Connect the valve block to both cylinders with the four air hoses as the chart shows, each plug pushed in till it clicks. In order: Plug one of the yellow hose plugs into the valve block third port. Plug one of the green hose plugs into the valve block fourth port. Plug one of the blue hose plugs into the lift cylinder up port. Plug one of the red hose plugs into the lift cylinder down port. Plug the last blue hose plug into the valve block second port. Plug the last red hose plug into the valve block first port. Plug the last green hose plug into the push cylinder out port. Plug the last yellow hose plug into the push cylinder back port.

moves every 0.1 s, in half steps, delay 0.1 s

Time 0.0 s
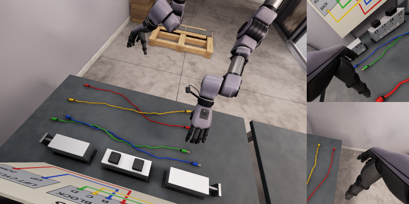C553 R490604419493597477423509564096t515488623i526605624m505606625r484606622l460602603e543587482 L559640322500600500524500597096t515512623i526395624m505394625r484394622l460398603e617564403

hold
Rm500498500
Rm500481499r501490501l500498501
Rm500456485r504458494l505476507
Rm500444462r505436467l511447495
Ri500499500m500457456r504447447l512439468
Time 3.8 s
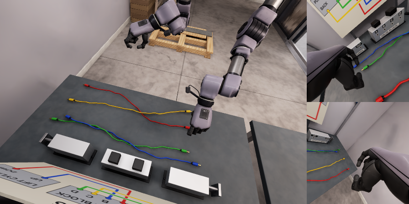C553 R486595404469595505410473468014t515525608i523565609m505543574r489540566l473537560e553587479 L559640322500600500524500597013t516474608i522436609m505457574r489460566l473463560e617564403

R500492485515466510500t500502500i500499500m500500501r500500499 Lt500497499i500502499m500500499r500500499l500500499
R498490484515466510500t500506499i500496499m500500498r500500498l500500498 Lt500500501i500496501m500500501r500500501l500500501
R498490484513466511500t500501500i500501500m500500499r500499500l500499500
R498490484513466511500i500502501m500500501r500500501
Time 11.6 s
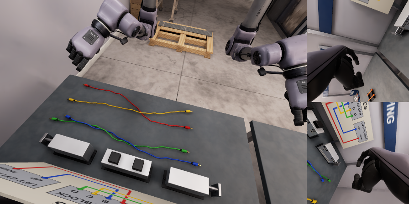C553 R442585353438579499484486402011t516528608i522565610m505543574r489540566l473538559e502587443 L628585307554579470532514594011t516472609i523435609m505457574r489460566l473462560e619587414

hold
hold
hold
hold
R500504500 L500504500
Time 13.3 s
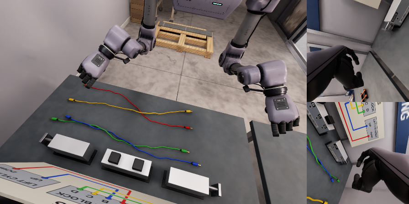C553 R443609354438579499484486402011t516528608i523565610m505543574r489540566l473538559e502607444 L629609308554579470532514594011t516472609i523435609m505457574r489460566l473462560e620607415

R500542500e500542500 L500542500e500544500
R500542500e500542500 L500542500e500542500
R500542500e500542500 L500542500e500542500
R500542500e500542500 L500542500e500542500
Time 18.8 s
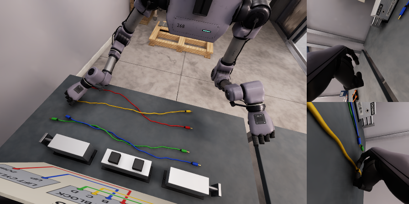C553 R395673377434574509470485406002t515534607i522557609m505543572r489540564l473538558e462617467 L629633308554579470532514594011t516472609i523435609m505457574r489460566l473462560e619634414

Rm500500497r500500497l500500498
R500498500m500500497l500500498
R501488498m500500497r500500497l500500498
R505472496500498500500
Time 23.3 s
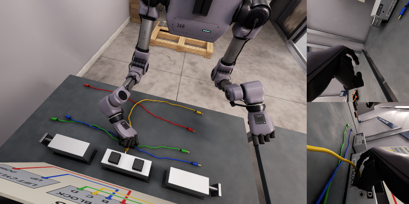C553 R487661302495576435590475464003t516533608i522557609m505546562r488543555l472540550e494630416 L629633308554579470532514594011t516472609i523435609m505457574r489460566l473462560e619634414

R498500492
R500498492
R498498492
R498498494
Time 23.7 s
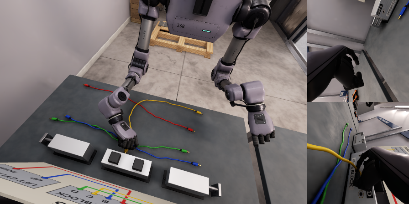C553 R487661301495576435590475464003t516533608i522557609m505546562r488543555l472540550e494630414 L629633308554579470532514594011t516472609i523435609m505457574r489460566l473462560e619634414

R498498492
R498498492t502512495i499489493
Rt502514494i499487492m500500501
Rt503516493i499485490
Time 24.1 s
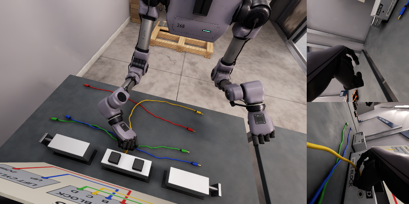C553 R486661300495576435590475464003t516533608i522557609m505546562r488543555l472540550e493629413 L629633308554579470532514594011t516472609i523435609m505457574r489460566l473462560e619634414

R498498494t503518492i499484489
Rt504519490i499482487
Rt504520490i499481487
hold
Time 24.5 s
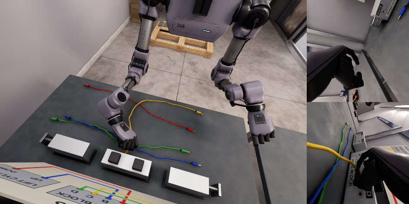C553 R486661300495576435590475464002t516534608i522557609m505546563r488543555l472540550e493629413 L629633308554579470532514594011t516472609i523435609m505457574r489460566l473462560e619634414

hold
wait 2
R498498494494502502500t504521489i499480485
R498498494490502503500t504522488i499479484
R498500494488502503500
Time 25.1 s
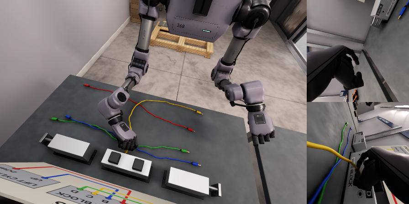C553 R486661300494575434590475464002t516534608i522556609m505546563r488543555l472540550e494629413 L629633308554579470532514594011t516472609i523435609m505457574r489460566l473462560e619634414

R498498492488504503500
R497496488
R495496483496500501500
R494494479
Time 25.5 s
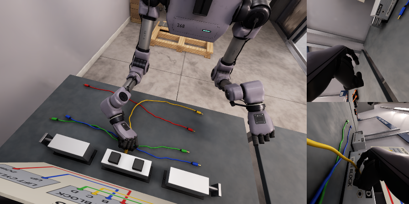C553 R486661299492571430590474464002t516534608i522556609m505546563r488543555l472540550e494630415 L629633308554579470532514594011t516472609i523435609m505457574r489460566l473462560e619634414

R495494481
R493492477
R492492473
R490492472
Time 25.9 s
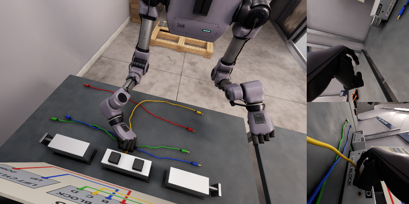C553 R486661298492571430590474464002t516534607i522556609m505546563r488543555l472540550e494630414 L629633309554579470532514594011t516472609i523435609m505457574r489460566l473462560e619634414

R489492470
R493492475
hold
hold
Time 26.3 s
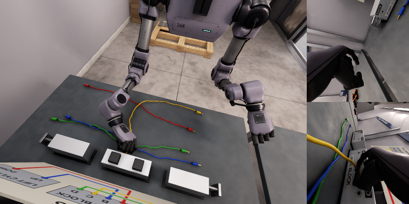C553 R486661297492571430590474464002t517534607i522556609m505546563r488543555l472540550e493629412 L629633309554579470532513594011t516472609i523435609m505457574r489460566l473462560e619634414

hold
R494496485
R496498495
R499502502498502501500
R501504510
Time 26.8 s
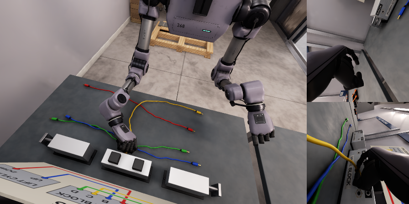C553 R486661297492570429590474464002t516533608i522556609m505546563r488543555l472540550e494629413 L629633308554579470532514594011t516472609i523435609m505457574r489460566l473462560e619634414

hold
R502504508t504523487
hold
hold
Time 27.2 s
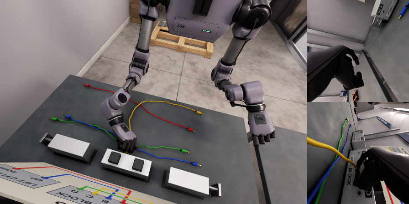C553 R486661298491570429590474464002t515534608i522557610m505546563r488543555l472540550e494630415 L629633308554579470532514594011t516472609i523435609m505457574r489460566l473462560e619634414

R501502504t503512494i499488492
R501502502t501500500i500499500
Rt501499500i500501500
R500502500499500498500t501499500
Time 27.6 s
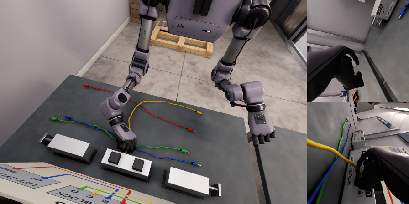C553 R486661298491570429590474464002t513534608i522557610m505546563r488543555l472540550e494630415 L629633308554579470532514594011t516472609i523435609m505457574r489460566l473462560e619634414

R500502500t501499500i500501500
Rt501498500i500501500
Rt501494500i501505499r500500501
Rt501492501i501508499m500499505r500498505l500499504
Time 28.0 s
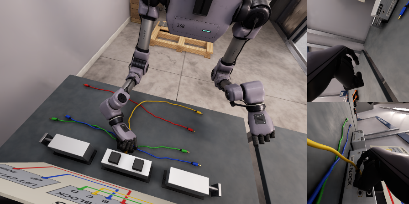C553 R486661298492570429589473464006t514532608i522559610m505546563r488543555l472540550e494630415 L629633308554579470532514594011t516472609i523435609m505457574r489460566l473462560e619634414

Rt501495500i501506499m500500506r500499505
R501496502t500499500i500503500m500500506r500499505l500499504
R496478507t500502499m500500505r500499505l500499504
R488458518t500502500m500499505r500499505l500499504
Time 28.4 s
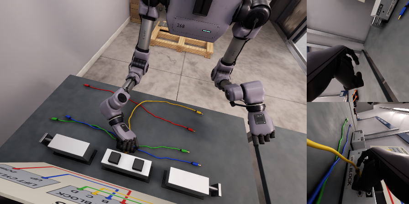C553 R486661298492570429589473464014t515526608i523566609m505545569r488542561l473539555e494630415 L629633308554579470532514594011t516472609i523435609m505457574r489460566l473462560e619634414

R463446529500506500500r500499504l500499504
R437444541502516499500m500499503
R415456545502526501500
R409470545502534501500
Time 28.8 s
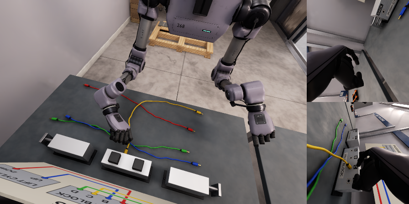C553 R476649305487570430586474457012t515528608i523566609m505544574r489540566l473538559e488631421 L629633308554579470532514594011t516472609i523435609m505457574r489460566l473462560e619634414

R404482544504538501500
R403490540504540501500
R401494538502540501500
R405500537502540501500
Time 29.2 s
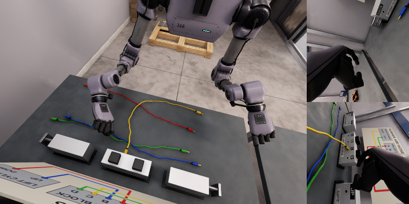C553 R455646314468572439571476434012t515528608i523566609m505544574r489540566l473538559e478630432 L629633308553579470532514594011t516472609i523435609m505457574r489460566l473462560e620634414

R405504537502540501500
R404506535502540501500
R406508535502542501500
R406510535505542503500
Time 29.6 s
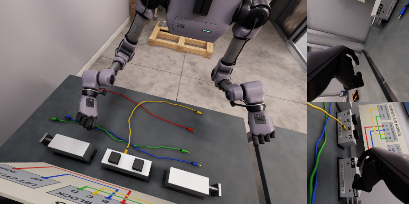C553 R434647323453574452550477416012t515528608i523566609m505544574r489540566l473538559e470627440 L629633308554579470532514594011t516472609i523435609m505457574r489460566l473462560e619634414

R410512534505540503500
R407514532505540503500
R409516532504542501500
R414518528502540501500
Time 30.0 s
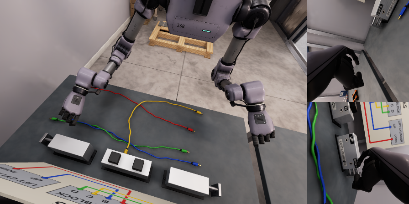C553 R414649331441575469524480405012t515528608i523566609m505544574r489540566l473538559e465624443 L629633308554579470532514594011t516472609i523435609m505457574r489460566l473462560e619634414

R414520528503540503500
R417522530505540503500
R421524529505542503500
R426526525504540501500
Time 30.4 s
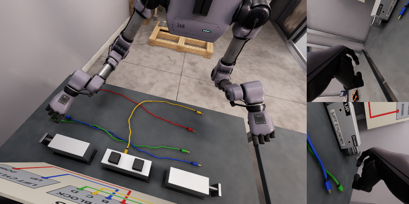C553 R396653337435575489496482402012t515528608i523566609m505544574r489540566l473538559e462623440 L629633308554579470532514594011t516472609i523435609m505457574r489460566l473462560e619634414

R445526518504534501500
R460526513504528501500
R477524508502518501500
R489520505502512501500
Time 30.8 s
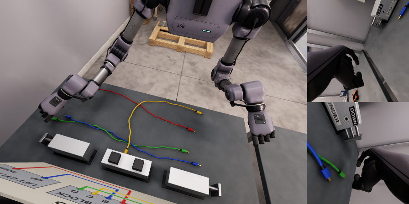C553 R385658342434575506474485405012t515528608i523566609m505544574r489540566l473538559e462622433 L629633308554579470532514594011t516472609i523435609m505457574r489460566l473462560e619634414

R495514504
hold
hold
hold
R502530499498498501500
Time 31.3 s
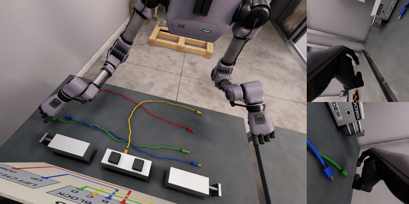C553 R384660342434574509470485406012t515528608i523566609m505544574r489540566l473538559e463622431 L629633308554579470532514594011t516472609i523435609m505457574r489460566l473462560e619634414

R504558501498496501500
R505560503
R502542501
R499524498
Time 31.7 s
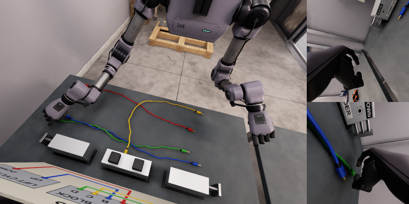C553 R385669343434574508472485405012t515528608i523566609m505544574r489540566l473538559e465623429 L629633308554579470532514594011t516472609i523435609m505457574r489460566l473462560e619634414

R500516500
R500508500
hold
hold
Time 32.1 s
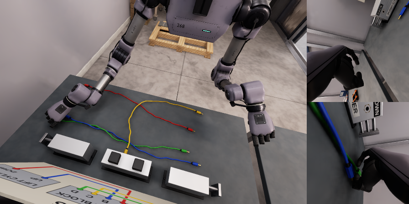C553 R385673342434574507472485405012t515528608i523566609m505544574r489540566l473538559e465624428 L629633308554579470532514594011t516472609i523435609m505457574r489460566l473462560e619634414

Rt501502500i500497500
Rt500504500i499495500
hold
Rt500503500i499495500
Rt500502500i499495500
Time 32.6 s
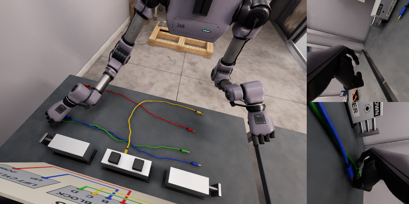C553 R385673342434574507472485405007t515531608i522561609m505544574r489540566l473538559e465624428 L629633308554579470532514594011t516472609i523435609m505457574r489460566l473462560e619634414

Rt500502500
Rt500503500i499495500
Rt501504498i500495498m500500499
Rt502510495i499490494m500500497r500500497l500500498
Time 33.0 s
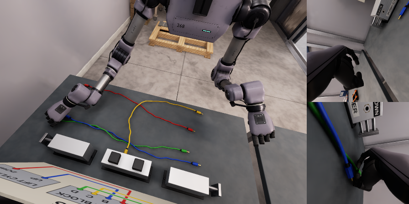C553 R385673342434574507472484405003t515533609i522557610m505544574r489540566l473538559e465624428 L629633308554579470532514594011t516472609i523435609m505457574r489460566l473462560e619634414

Rt503515491i499486490
Rt502510495i499491494m500500497r500500497l500500497
Rt501505498i499495497m500500497r500500497
R500498500m500500497l500500498
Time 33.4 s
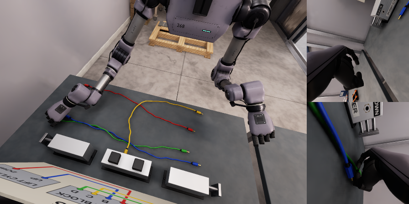C553 R385673342434574507472484405002t515534608i522557609m505544571r489540563l473538557e465624428 L629633308554579470532514594011t516472609i523435609m505457574r489460566l473462560e619634414

R502488499m500500497r500500497l500500498
R506472498m500500497r500501497l500500498
R517450495500494500500t502507497i500492496m500500497l500501498
R533438493500486500500m500500497r500501497l500501498
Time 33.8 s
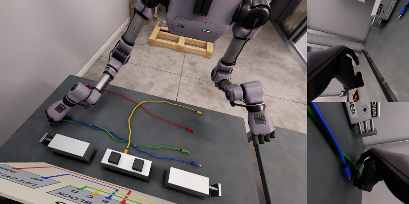C553 R385670342434574507472484405002t515533608i522557609m505544568r489541559l473538555e465624429 L629633308554579470532514594011t516472609i523435609m505457574r489460566l473462560e619634414

R559434488499476498500
R581438483499470498500t502508497m500501497r500501498l500501498
R593450478499468498500t502510496i499490494
R601460476499466496500t502511495i499489493r500501499
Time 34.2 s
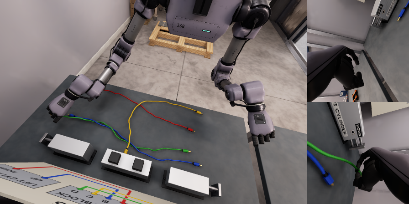C553 R396657339433575497487484402002t515533608i522557609m505544564r488542556l472539552e465625437 L629633308554579470532514594011t516472609i523435609m505457574r489460566l473462560e619634414

R603468475497464497500t502513494i499487492l500501499
R603478475497464497500t503515493i499486491
R607484474499462496500t504516492i499484490
R606490472499462496500
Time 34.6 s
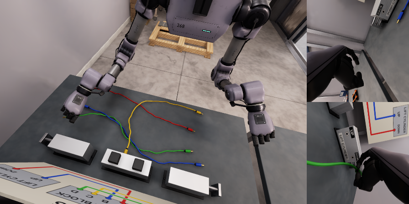C553 R421649333438575477515483403002t514534608i522557610m505545563r488543555l472541551e474629442 L629633308554579470532514594011t516472609i523435609m505457574r489460566l473462560e619634414

R603496473499460496500
R598500472497458497500
R594504473497458497500
R588508473498460494500
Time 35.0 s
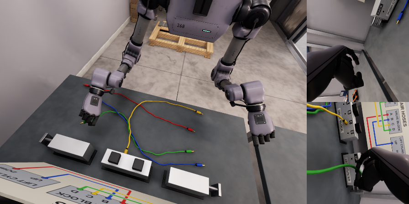C553 R440648328447576462539482410002t513534608i522556610m505545563r488543555l472541551e481631441 L629633308554579470532514594011t516472609i523435609m505457574r489460566l473462560e619634414

R580512475498460494500
R576514474499460496500
R568518477499460496500
R564522476498458494500
